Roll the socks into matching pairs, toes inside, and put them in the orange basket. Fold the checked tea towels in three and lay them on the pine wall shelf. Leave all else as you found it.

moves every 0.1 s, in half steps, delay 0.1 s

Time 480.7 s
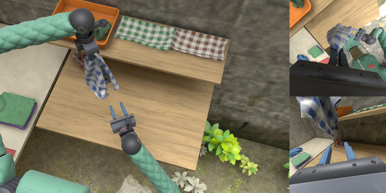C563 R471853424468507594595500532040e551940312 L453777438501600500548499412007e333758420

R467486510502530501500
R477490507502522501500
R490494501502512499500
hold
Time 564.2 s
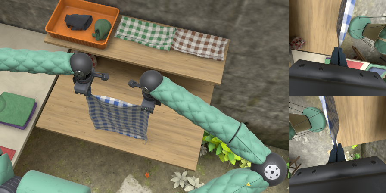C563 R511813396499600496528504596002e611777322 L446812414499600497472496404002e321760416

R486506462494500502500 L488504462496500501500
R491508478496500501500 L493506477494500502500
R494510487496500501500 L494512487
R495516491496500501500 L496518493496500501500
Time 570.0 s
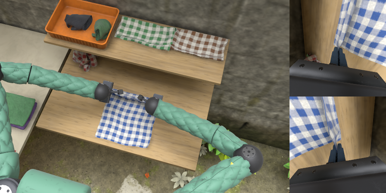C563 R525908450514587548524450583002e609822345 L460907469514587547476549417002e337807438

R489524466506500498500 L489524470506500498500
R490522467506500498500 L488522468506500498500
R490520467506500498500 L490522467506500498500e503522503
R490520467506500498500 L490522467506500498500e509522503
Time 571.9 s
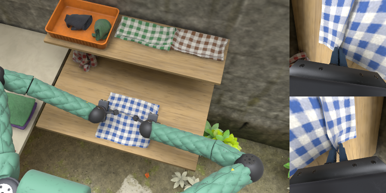C563 R520920432516581556523441578011e612833339 L455920452517581556477559422006e336818439

R495496491 L495496491
R494494487498500501500 L495496489498500501500
R492490481496500501500 L493492483496500501500
R492486475494500502500 L492486475496500501500
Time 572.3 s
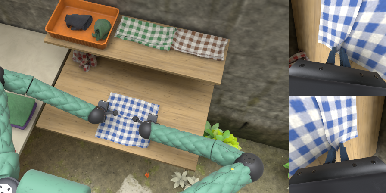C563 R519921431517581556523441578014e611832339 L455920451516581556477559422014e335817439

R491484471494500502500 L491484469496500501500
R490484467494500502510 L489484466494500502509
R486484462487500504500 L488486460485500505500
R485486458477500507519 L487486452475500508518e498480499
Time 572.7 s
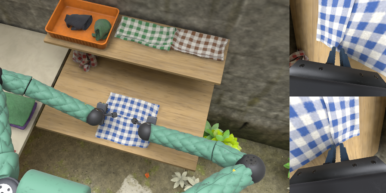C563 R518918425515584553523445580014e613831337 L453918445516583553476555420014e334816438

R483484453471500509500e497474505 L485484444471500509500e499474498
R482486447469500509507 L483484438471500509508e499478498
R481486451471500509500 L484488440471500509500e498488499
R482492455471500509500 L486492446471500509500e502492499
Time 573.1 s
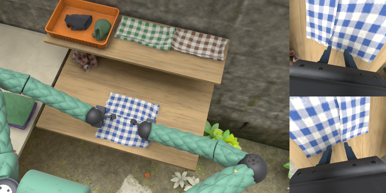C563 R515915416511592537526462589040e613826336 L451915434511592537474538411040e333811437

R484498461475500506500 L488500454475500508500e502498501
R488500466480500504500 L490502459481500506500e507502502
R488504468485500505500 L491506463485500505500
R489508470485500505500 L489510466485498505500
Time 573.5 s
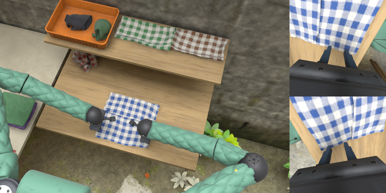C563 R512915408506598521527478594040e613824337 L449915425506597522472523407040e333810437

R489512472485500505500 L490514467485500505500
R491514478487500504500 L492516473485500505500
R493514483489500504500 L495516478489500504500
R495510489490500503500 L496512487492500502500
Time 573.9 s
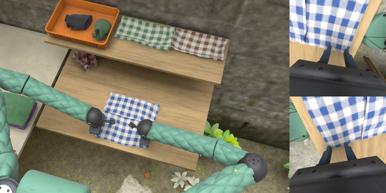C563 R510918402503600509528490596040e613825337 L447918418502600510472510404040e333812438

R496504493 L498506492
L497500497498500499500
R499498496
hold
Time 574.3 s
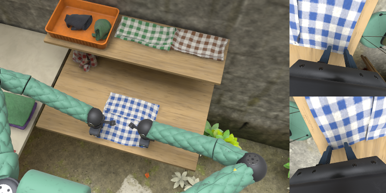C563 R509919401501600505528495596040e612826338 L447920416501600506472506404040e333813438

L499498498
hold
hold
L500498500
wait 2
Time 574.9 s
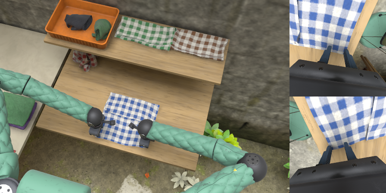C563 R509919400501600505528495596040e613826337 L447920416502600506472506404040e333814438

hold
R497506497 L496506493499500502500
R496514493498500501500 L495512489
R495518491496500501500 L493516490496500501500
R495516491 L493514490
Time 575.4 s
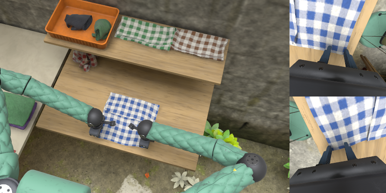C563 R509921400501600505528495596040e612827338 L446921416501600505472505404040e334815438

L496508493498500501500
hold
hold
hold
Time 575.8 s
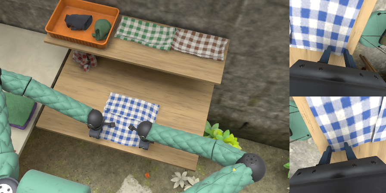C563 R509923399501600504528496596040e612829338 L446924414500600503472503404040e334816438

R498500499
L498500499
R498500499 L498502499
R499500498 L498502499
R499502498 L499504498
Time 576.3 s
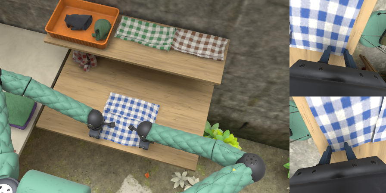C563 R509924399501600504528496596040e612829338 L446924414500600503472503404040e334816438

hold
L498502499
hold
R498502501500500500493 L498502501500500500493
R499502502 L499502502
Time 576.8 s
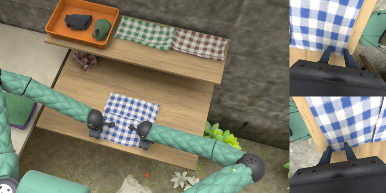C563 R509924399501600503528497596040e612829338 L446924414500600503472503404040e334817438

R501502504499500498490 L501502504502500499490
R502500506 L501502504502500499490
R502500508502500499492 L500502506502500499490
R500502508 L500500506
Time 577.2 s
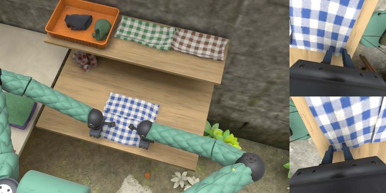C563 R509924400501600503528497596029e612829339 L446924415500600503472503404029e334817438

R502502506500500500495 L502500506500500500496
R502500506 L502502506
R500500506502500499494 L500502506502500499493
R500500506 L500502506
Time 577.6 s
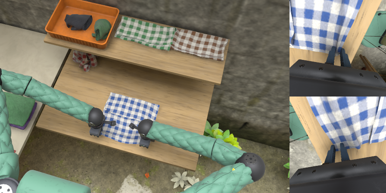C563 R510924401501600502528497596017e612829339 L446924417500600503472503404017e334817438

R499502504500500500496 L499502504500500500497
R500502506 L500502506
R500500506500500500495 L502502506
R500500506 L502502506500500500495
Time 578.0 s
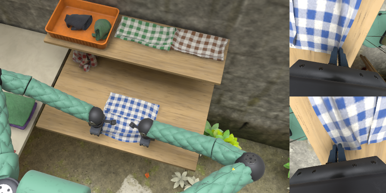C563 R510924403501600503528497596004e612829339 L447924418500600503472503404006e334817438

R501502504
R501502502 L498502501
hold
hold
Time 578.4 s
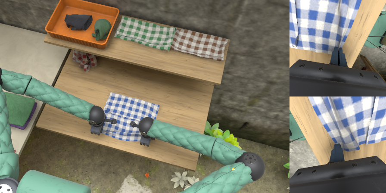C563 R510924404501600503528497596000e611829339 L447924419500600503472503404002e334817438

hold
R498494499
R498492499
R498486501
R498482501499500498513
